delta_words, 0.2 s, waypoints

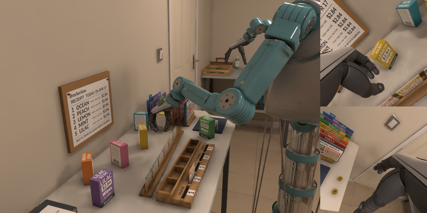R 424 231 1518, 0 100 0, -76 0 65, 96, tips 15 -12 123, 21 106 124, 4 106 125. L -10 441 1063, 0 100 0, 95 0 -30, 22, tips 15 -28 124, 21 -65 126, 4 -65 125. Base. Camera 1406, -1 30 95, 100 3 0

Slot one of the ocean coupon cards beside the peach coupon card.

R right 0 tipaway 0 L right 27 down 8 away 45 ccw 1 open 1t500499500i500500500m500500500
